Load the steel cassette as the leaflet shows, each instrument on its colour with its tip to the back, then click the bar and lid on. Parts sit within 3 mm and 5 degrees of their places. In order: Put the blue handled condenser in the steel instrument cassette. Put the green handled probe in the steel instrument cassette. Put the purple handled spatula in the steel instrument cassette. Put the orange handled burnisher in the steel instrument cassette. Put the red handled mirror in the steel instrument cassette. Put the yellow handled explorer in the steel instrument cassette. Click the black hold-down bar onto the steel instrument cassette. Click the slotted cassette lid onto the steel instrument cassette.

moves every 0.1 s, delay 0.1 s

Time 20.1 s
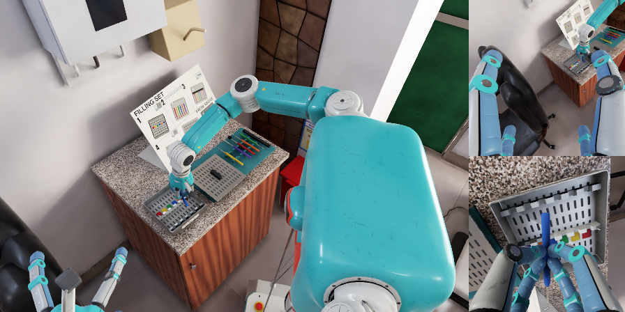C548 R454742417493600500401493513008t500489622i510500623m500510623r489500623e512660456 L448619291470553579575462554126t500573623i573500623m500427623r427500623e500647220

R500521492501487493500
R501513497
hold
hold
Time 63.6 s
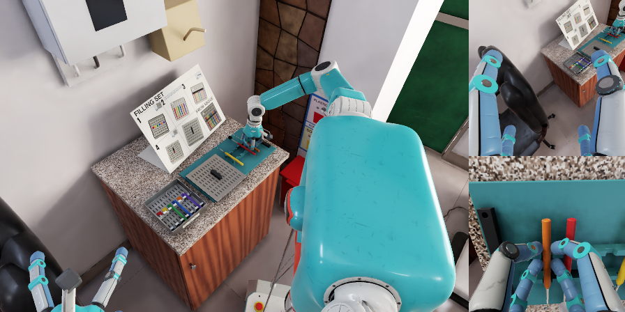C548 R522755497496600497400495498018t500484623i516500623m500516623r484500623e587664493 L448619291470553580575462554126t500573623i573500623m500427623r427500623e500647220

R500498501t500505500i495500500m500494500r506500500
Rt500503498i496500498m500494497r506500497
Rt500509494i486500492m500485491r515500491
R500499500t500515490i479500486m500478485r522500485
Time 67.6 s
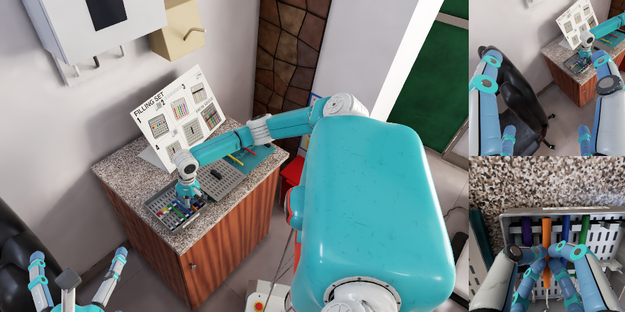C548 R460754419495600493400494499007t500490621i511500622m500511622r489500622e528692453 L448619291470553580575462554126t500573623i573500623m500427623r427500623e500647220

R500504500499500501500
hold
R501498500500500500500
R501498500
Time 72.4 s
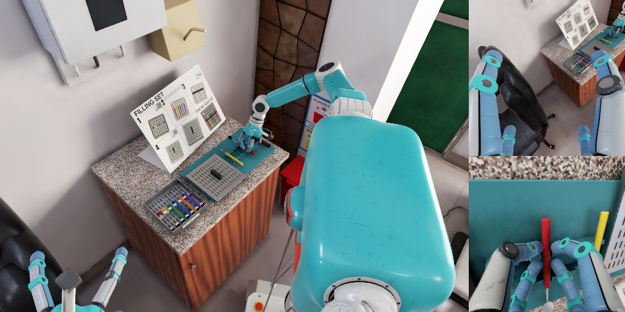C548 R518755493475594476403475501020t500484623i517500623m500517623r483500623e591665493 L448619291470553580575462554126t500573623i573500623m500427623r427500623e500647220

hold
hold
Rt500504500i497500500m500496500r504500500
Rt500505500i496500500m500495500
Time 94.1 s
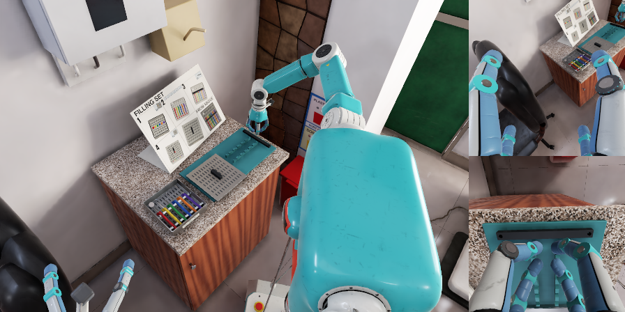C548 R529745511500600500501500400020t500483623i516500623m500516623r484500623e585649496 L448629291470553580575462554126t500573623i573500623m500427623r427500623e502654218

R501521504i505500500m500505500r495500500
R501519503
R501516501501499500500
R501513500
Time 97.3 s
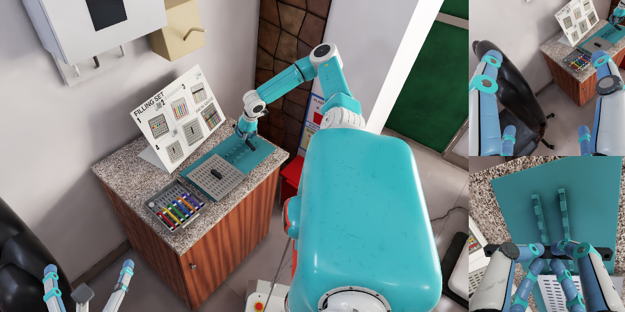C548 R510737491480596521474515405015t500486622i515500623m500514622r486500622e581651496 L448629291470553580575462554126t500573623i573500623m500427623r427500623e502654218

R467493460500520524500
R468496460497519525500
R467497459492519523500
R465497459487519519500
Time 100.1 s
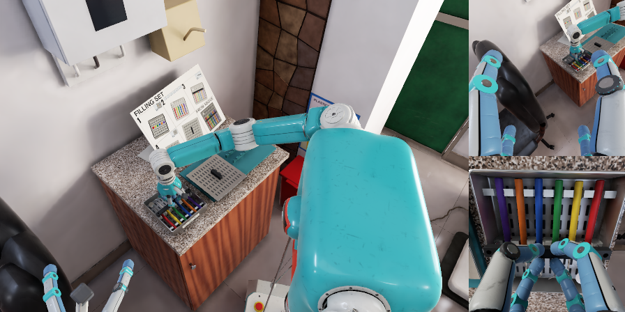C548 R446749419503600501400503497014t500487622i515500623m500514622r487500622e512688443 L448629291470553580575462554126t500573623i573500623m500427623r427500623e502654218

R501505500
R501505500
R501504500
R501502500
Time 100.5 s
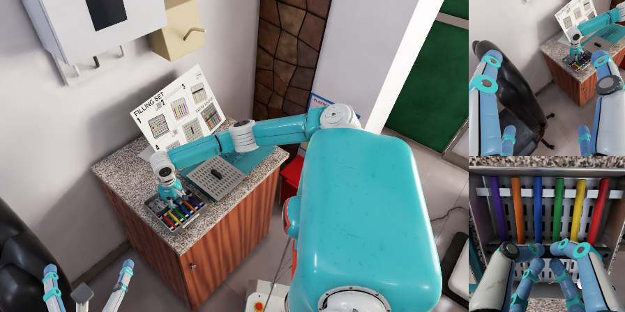C548 R446751419503600501400503497014t500487622i515500622m500514622r487500622e513689442 L448629291470553580575462554126t500573623i573500623m500427623r427500623e502654218

Rt500510494i482500490m500483490r516500490
Rt500511494i480500489m500481489r518500489
Rt500513493i478500487m500479487r520500487
R501502500
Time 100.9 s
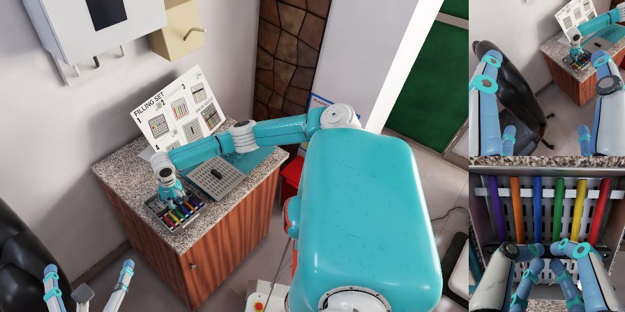C548 R446752419503600501400503497014t500486622i515500622m500514622r487500622e513689442 L448629291470553580575462554126t500573623i573500623m500427623r427500623e502654218

R501506500
R501510500
R501513500
R501515500
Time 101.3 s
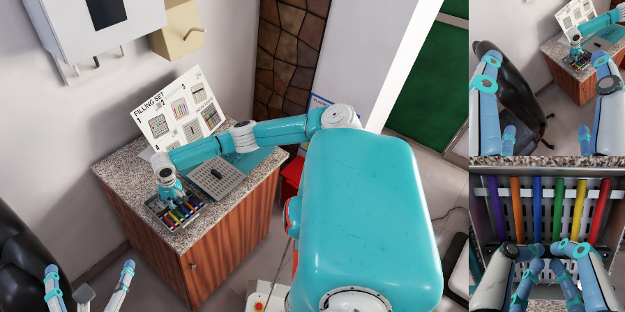C548 R446752419503600501400503497015t500486622i515500622m500514622r487500622e512689442 L449629290470552580575462554126t500573623i573500623m500427623r427500623e502654218

hold
R501513500
R501509500
R502505501
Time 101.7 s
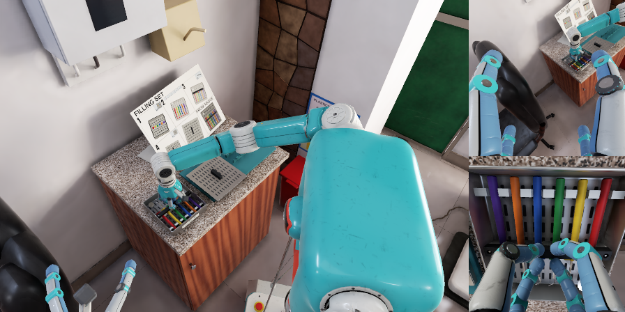C548 R446752419503600501400503497015t500486622i515500622m500514622r487500622e512689441 L449629290470552580575462554126t500573623i573500623m500427623r427500623e502655218

R502500501
R502497501
hold
Rt500510495i483500491m500484491r516500491
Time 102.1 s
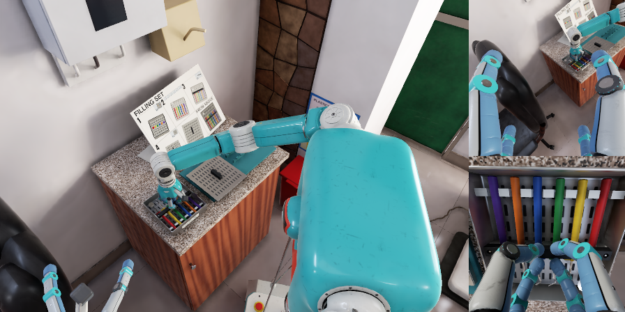C548 R446752419503600501400503497015t500486622i515500623m500514622r487500622e513689442 L448629291470553580575462554126t500573623i573500623m500427623r427500623e502654218

Rt500509495r515500491
Rt500511493i481500488m500482489r518500489
Rt500510494i482500490m500483490r516500490
R500499500t500505497i489500494m500490495r509500495
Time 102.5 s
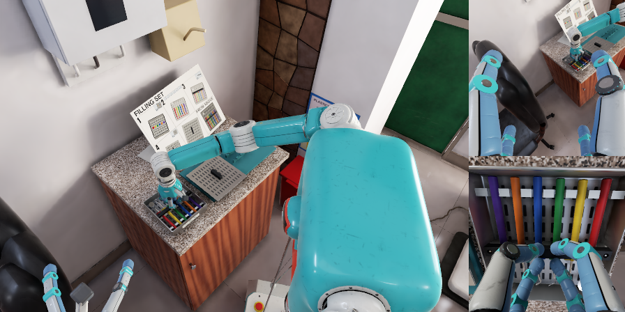C548 R446752419503600501400503497015t500486622i515500623m500514622r487500622e513689442 L448629291470553580575462554126t500573623i573500623m500427623r427500623e502654218

Rt500497500i500500499m500501499r498500499
R501500500t500493501i506500501m500507501r492500501
R500497499t500492501i506500501m500508501r491500501 L500499500
R500490499i507500501
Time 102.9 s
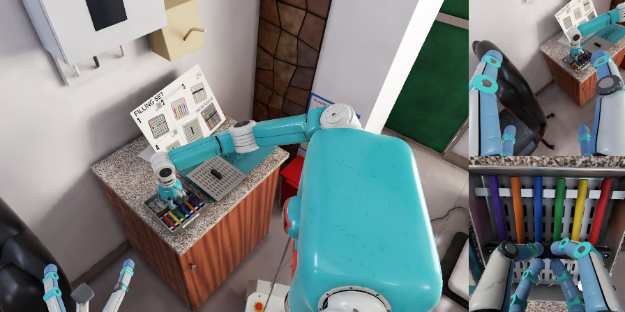C548 R446752419503600501400503497022t500482622i517500623m500517622r483500622e513689442 L448629291470553580575462554126t500573623i573500623m500427623r427500623e502654218

R502482501t500498501i503500501m500503501r497500501
R506475505500500502500i501500500
R510473509501500506500t500501500
R515477514501500513500e524502542
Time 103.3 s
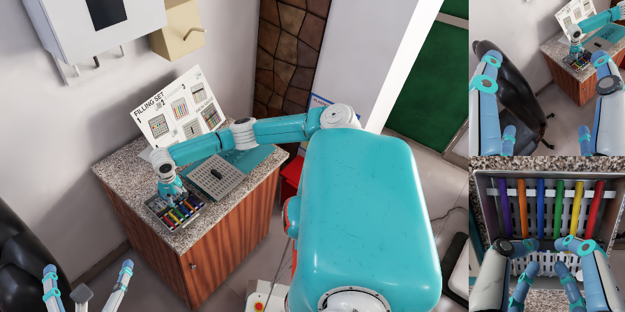C548 R447744420501600501400501497030t500478624i522500623m500522623r478500623e515688449 L448629291470553580575462554126t500573623i573500623m500427623r427500623e502654218

R520483517501501520500
R525488521502501524500
R527490522503500526500
R526493521504500526500
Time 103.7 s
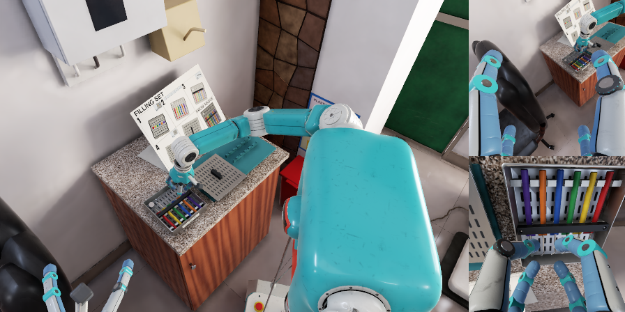C548 R455737429471595505404471498029t500479623i522500623m500522624r478500623e533691470 L448629291470553580575462554126t500573623i573500623m500427623r427500623e502654218

R526495521504500522500
R527497522504500514500
R526498524504501503500
R524500523501501491500
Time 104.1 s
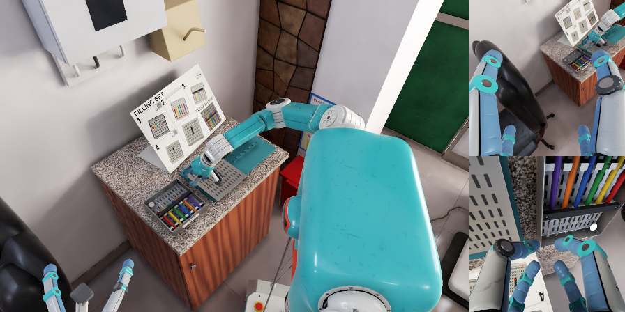C548 R466736439447584511415447495029t500479623i522500623m500522624r478500623e551692481 L448629291470553580575462554126t500573623i573500623m500427623r427500623e502654218

R522502523499501481500
R522503524497501475500
R523504525495501474500
R523507523493501475500
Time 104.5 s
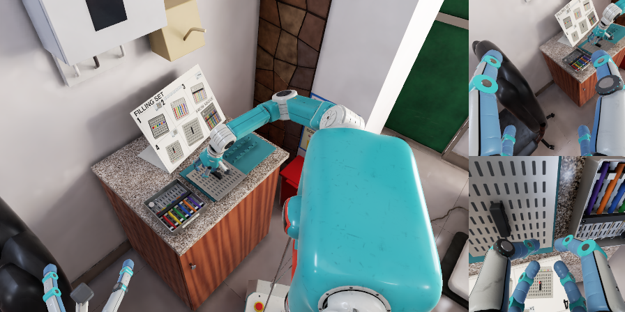C548 R476737449472596509404472497029t500479623i522500623m500522624r478500623e552685484 L448629291470553580575462554126t500573623i573500623m500427623r427500623e502654218

R520509520493500479500
R514512515495500486500
R509511510497500492500
R506506504
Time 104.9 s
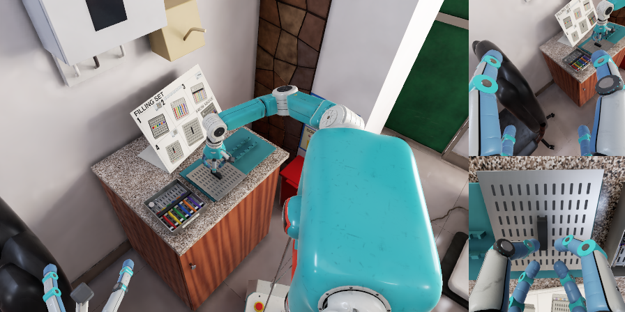C548 R484742456498600501400498499029t500479623i522500623m500522624r478500623e552684485 L448629291470553580575462554126t500573623i573500623m500427623r427500623e502654218

hold
hold
R500499500
R500502499t500498500i502500500m500502500r498500500
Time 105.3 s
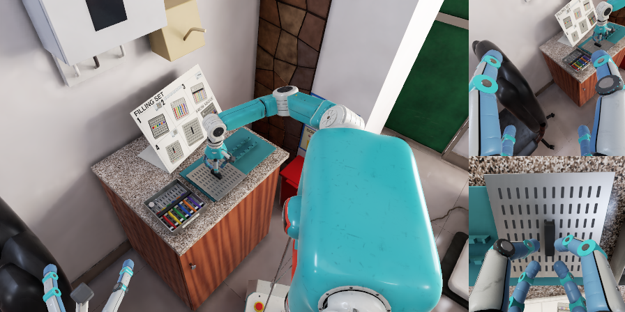C548 R485743457500600500400500499029t500479623i522500623m500522624r478500623e552684485 L448629291470553580575462554126t500573623i573500623m500427623r427500623e502654218

R500508497
R500512497
R500513498
R500511499
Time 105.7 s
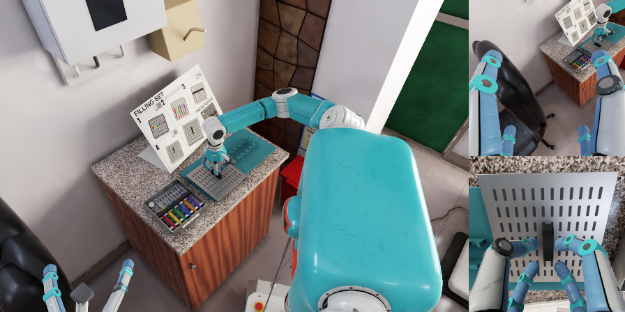C548 R485748456500600500400500499033t500477623i523500623m500523624r477500623e552687484 L448629291470553580575462554126t500573623i573500623m500427623r427500623e502654218

R500510499
R500508499
R501504500
hold
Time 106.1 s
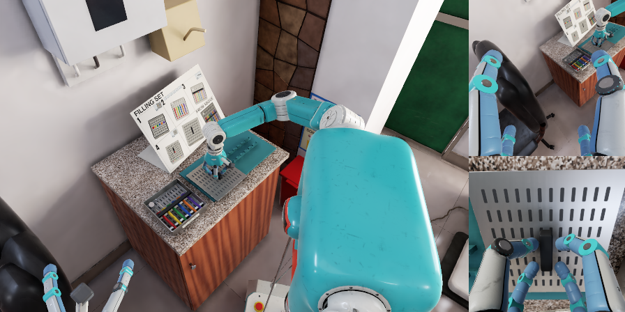C548 R485752456500600500400500499033t500477623i523500623m500524624r476500623e552689483 L448629291470553580575462554126t500573623i573500623m500427623r427500623e502654218

hold
hold
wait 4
Rt500505500i495500500m500494500r506500500
hold
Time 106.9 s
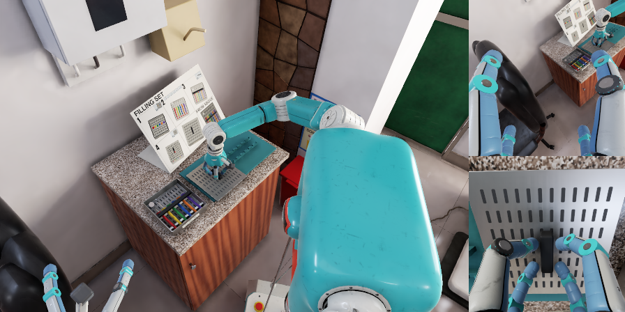C548 R485752456500600500400500499032t500478623i523500623m500523624r477500624e552689483 L448629291470553580575462554126t500573623i573500623m500427623r427500623e502654218

Rt500505500i495500500m500494500r506500500
Rt500501500i494500500r506500500
Ri498500499m500497499r502500499
Rt500508496i489500495m500487494r512500494
Rt500517491i478500487m500475486r523500486
Rt500523486i469500479m500467478r531500478
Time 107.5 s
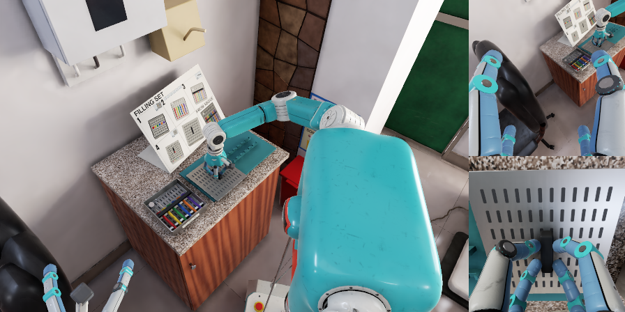C548 R485752456500600500400500499023t500482623i518500623m500518624r483500623e552689483 L448629291470553580575462554126t500573623i573500623m500427623r427500623e502654218

Rt500521487i471500480r530500479
Rt500520488m500470479r529500480
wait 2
R501492500
R500486499
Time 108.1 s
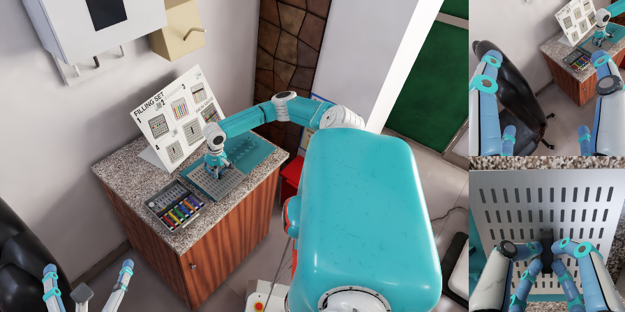C548 R485752456500600500400500499020t500484622i517500622m500517623r484500622e552688483 L448629291470553580575462554126t500573623i573500623m500427623r427500623e502654218

R493479494
R485476486
R475477475
R467481467
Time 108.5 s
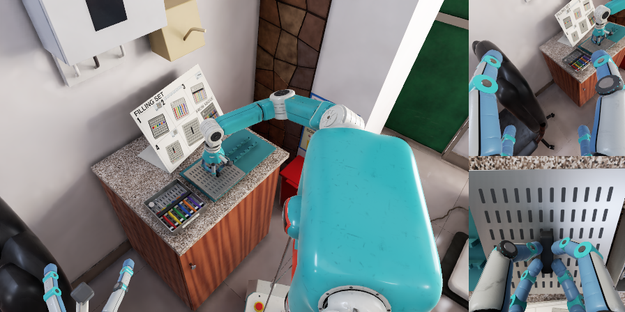C548 R481744452500600500400500499020t500484622i517500622m500517623r484500622e545686480 L448629291470553580575462554126t500573623i573500623m500427623r427500623e502654218

R463486463
R462490462500501500500
R461493461
R461495461500501500500
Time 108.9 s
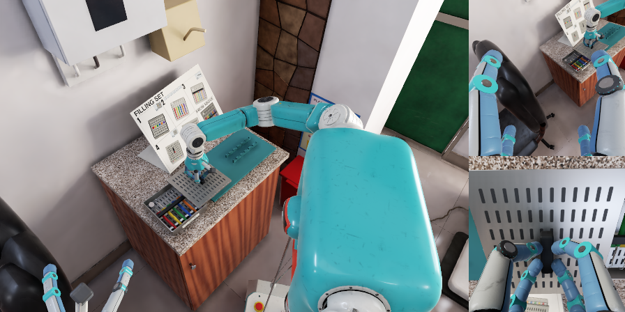C548 R464739436500600500400500500020t500484622i517500622m500517623r484500622e527687467 L448629291470553579575462554126t500573623i573500623m500427623r427500623e502654218

R464500463
R468504467
R478508476
R487509486
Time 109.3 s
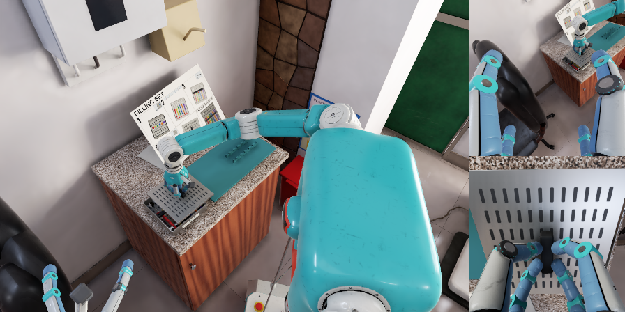C548 R449741421501600499400501500020t500484622i517500622m500517623r484500622e514686450 L448629291470553579575462554126t500573623i573500623m500427623r427500623e502654218

R495506495
hold
R500498499
hold
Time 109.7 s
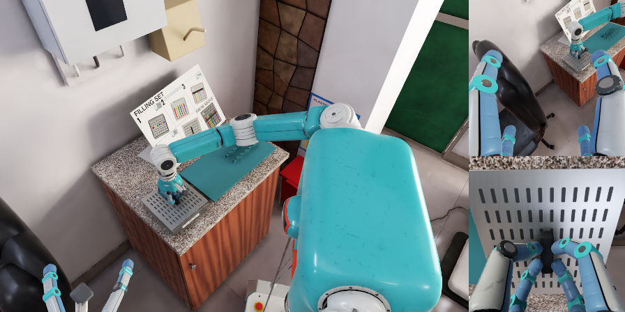C548 R447744419501600500400501500020t500484622i517500622m500517623r484500622e513686447 L448629291470553580575462554126t500573623i573500623m500427623r427500623e502654218

hold
R502500500
R502502500500500501500
R501503500
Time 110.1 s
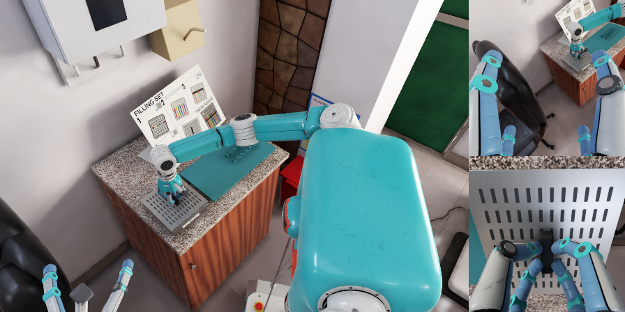C548 R447744419500600499400500500020t500484622i517500622m500517623r484500622e514686447 L448629291470553580575462554126t500573623i573500623m500427623r427500623e502654218

R501503500
R501503500
R501503500
R501503500
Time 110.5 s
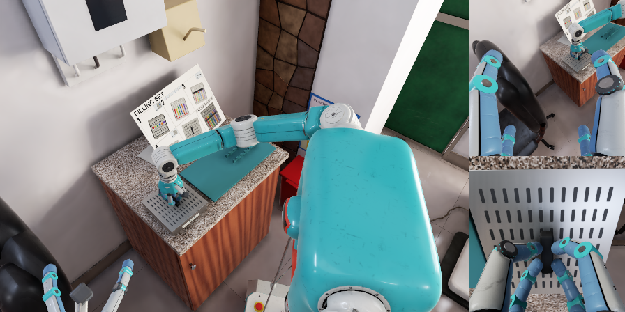C548 R447746419500600499400500500020t500484622i517500622m500517623r484500622e514687447 L448629291470553580575462554126t500573623i573500623m500427623r427500623e502654218

R501502500
hold
R501501500
hold
hold
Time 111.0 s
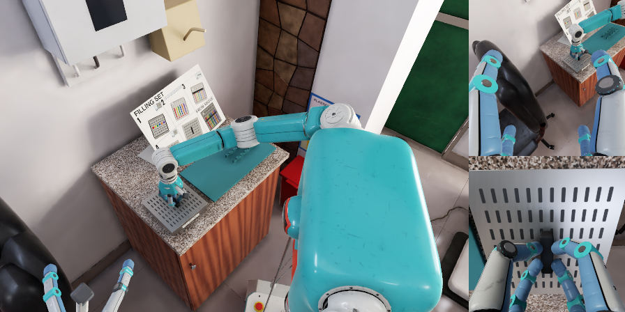C548 R447747419499600499400499500020t500484622i517500622m500517623r484500622e514688447 L448629291470553580575462554126t500573623i573500623m500427623r427500623e502654218

R501504500
R501508500
R501511500
R501514500
hold
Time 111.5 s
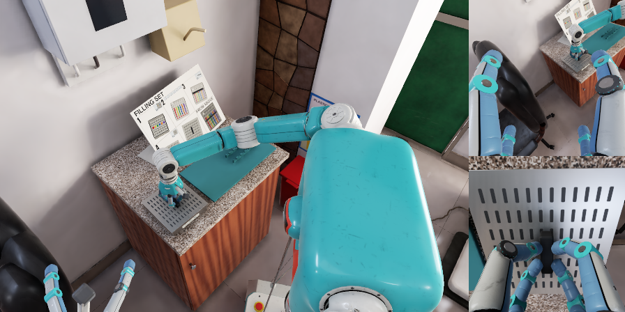C548 R447748419499600500400499500020t500484622i516500622m500517623r484500622e514688446 L449629290470552580575462554126t500573623i573500623m500427623r427500623e502654218

hold
R501509500
R501505500
R501500500
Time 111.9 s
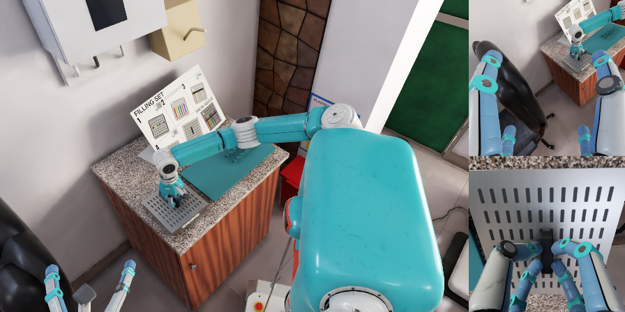C548 R447748419499600500400499500020t500484622i516500622m500517623r484500622e514688446 L448629290470552580575462554126t500573623i573500623m500427623r427500623e502654218

R501496500e499496503
R501495500
hold
R501495500
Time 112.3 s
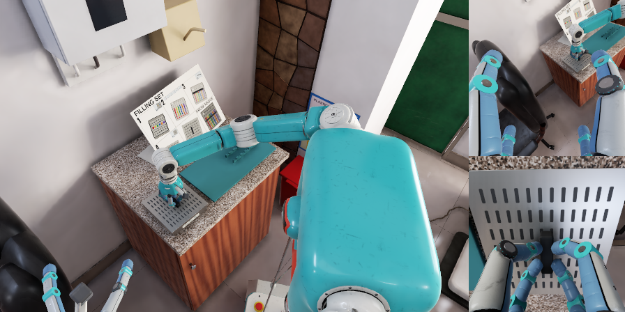C548 R447748419500600499400500500020t500484622i516500622m500517623r484500622e514687447 L448629291470553580575462554126t500573623i573500623m500427623r427500623e501654218

hold
R500496500t500515492i478500487m500476486r523500487
R500498499t500505497i492500496m500491496r509500496
R501500499t500499500i501500500m500501500r499500500
Rt500498500i502500500m500502500r498500500
R501498500t500497500i503500500m500503500r497500500
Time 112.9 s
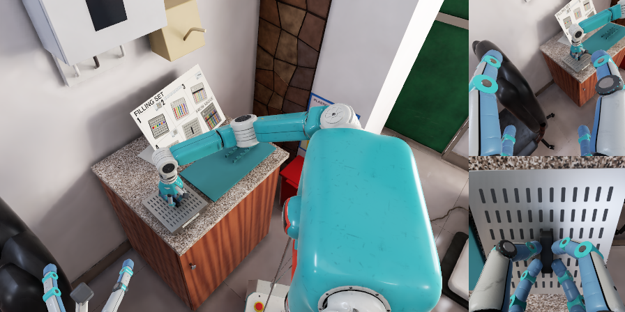C548 R447748419499600500400499500024t500481622i518500623m500519623r482500623e514687447 L448629291470553580575462554126t500573623i573500623m500427623r427500623e502654218

R501493500t500496500i504500500m500504500r496500500
R502486501t500487500i514500500m500514500r486500500
R504477502501501501500t500478500i521500500m500522499r478500499
R507469505501501504500t500477501i524500501m500524500r475500500
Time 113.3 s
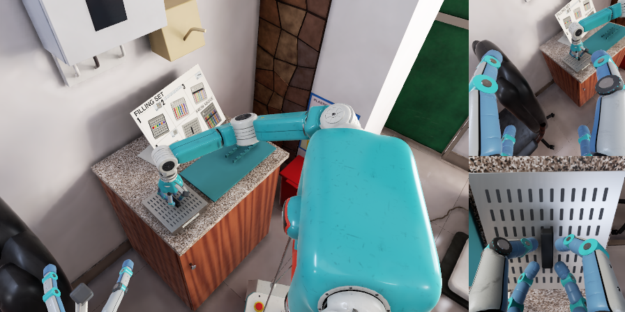C548 R447742419499600500400499501047t500469623i529500623m500530623r471500623e514685449 L448629291470553580575462554126t500573623i573500623m500427623r427500623e502654218

R513465510502503510500r482500500
R519466515503505516500i510500500
R524469518503506520500
R526471519503506521500r499500500
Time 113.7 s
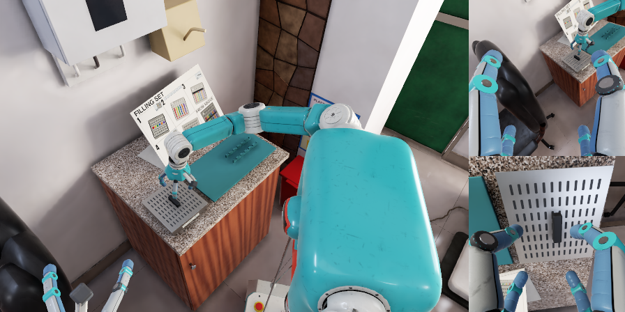C548 R454728425478597505403477507079t500454623i546500623m500546623r454500623e524684465 L448629291470553580575462554126t500573623i573500623m500427623r427500623e502654218

R527473520502506522500
R528476520501506522500
R529478521501506521500
R529479521501505519500
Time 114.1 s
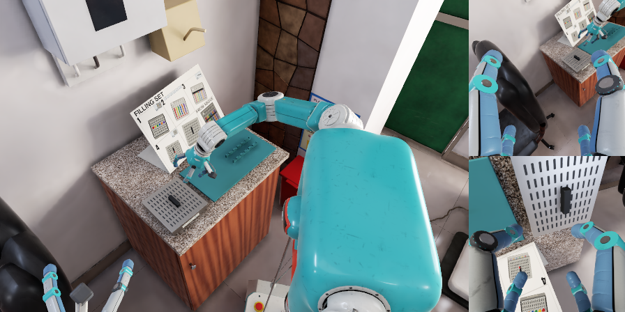C548 R465718435448585511416447514080t500454623i546500623m500547623r453500623e542684480 L448629291470553580575462554126t500573623i573500623m500427623r427500623e501654218

R525483518501503513500
R519488514501501506500e524489515
R510493508500500502500
hold
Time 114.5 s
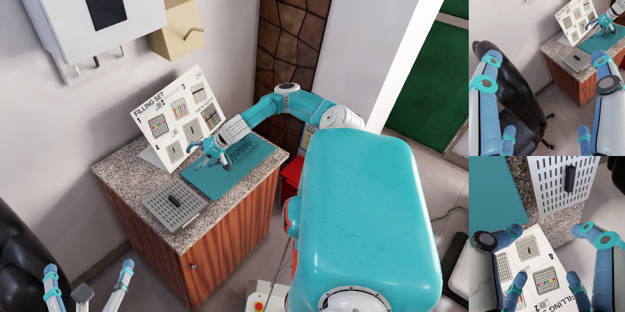C548 R473712441438578513424437516080t500454623i546500623m500547623r453500623e554681487 L448629291470553580575462554126t500573623i573500623m500427623r427500623e502654218

hold
hold
hold
hold
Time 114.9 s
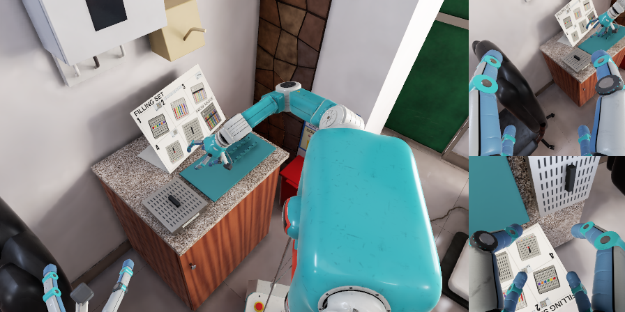C548 R473712441438578513424437516080t500454623i546500623m500547623r453500623e554681487 L448629291470553580575462554126t500573623i573500623m500427623r427500623e502654218

hold
hold
hold
hold
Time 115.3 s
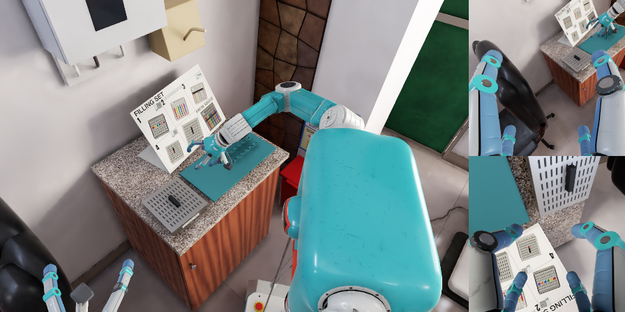C548 R473713441438578513424437516080t500454623i546500623m500547623r453500623e554681487 L448629291470553580575462554126t500573623i573500623m500427623r427500623e502654218

done
